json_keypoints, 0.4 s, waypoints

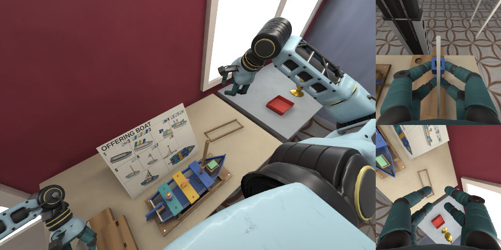R 401 -450 429, 44 -14 -89, 83 -32 46, 23, tips 19 -20 131, 19 19 131, -19 19 131, -19 -19 131. L 285 218 141, -76 -2 -65, -2 100 0, 15, tips 19 15 130, 19 -16 131, -19 -6 131, -19 6 130. Base. Camera 116 -47 757, 52 -38 -76, -59 -81 0
{"right": {"points": [347.9, -433.6, 535.3, 383.4, -443.0, 419.1, 418.8, -456.9, 439.0], "thumb": [18.8, -19.6, 131.2], "index": [18.6, 19.5, 131.0], "middle": [-18.6, 19.4, 130.7], "ring": [-18.6, -18.5, 130.8]}, "left": {"points": [376.8, 220.6, 218.6, 284.9, 236.1, 141.0, 285.7, 200.9, 141.1], "thumb": [18.6, 15.1, 129.8], "index": [18.6, -16.3, 130.5], "middle": [-18.6, -6.3, 130.6], "ring": [-18.6, 6.1, 130.3]}, "base": [0.0, 0.0, 0.000]}

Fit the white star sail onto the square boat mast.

{"right": {"points": [347.4, -433.3, 535.6, 382.9, -442.7, 419.4, 418.3, -456.6, 439.2], "thumb": [18.8, -20.4, 130.4], "index": [18.6, 19.3, 131.1], "middle": [-18.6, 20.1, 131.0], "ring": [-18.6, -19.4, 130.2]}, "left": {"points": [376.5, 221.0, 306.0, 284.5, 229.1, 228.7, 284.9, 208.8, 228.7], "thumb": [18.6, -8.3, 117.6], "index": [18.6, 20.5, 107.4], "middle": [-18.6, 29.4, 103.4], "ring": [-18.6, -26.7, 105.4]}}
